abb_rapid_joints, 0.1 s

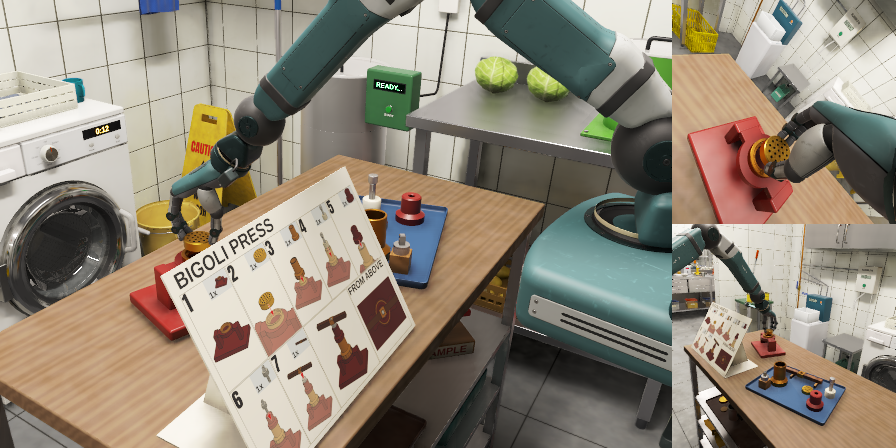R joints -18 47 91 5 0, 675 216 131, 0 0 -100, 95 31 0, 39, tips 15 19 125, 21 73 125, 4 72 125. Torso joints 725. Base. Camera -86 809 617, 56 -70 -44, -78 -63 3
MoveAbsJ [-18.0,47.4,91.1,4.6,0.3], vmax, fine, tool0;
g_MoveTo 38.7;
Set_thumb [14.8,19.1,124.6];
Set_index [21.0,73.5,125.2];
Set_middle [3.8,72.1,125.0];
Set_torso [725.0];
Set_base [0.0,0.0,0.0];

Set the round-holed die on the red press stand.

MoveAbsJ [-18.0,47.5,91.3,4.3,0.3], vmax, fine, tool0;
g_MoveTo 24.1;
Set_thumb [16.2,39.0,120.4];
Set_index [20.4,60.2,122.4];
Set_middle [4.1,65.2,123.2];
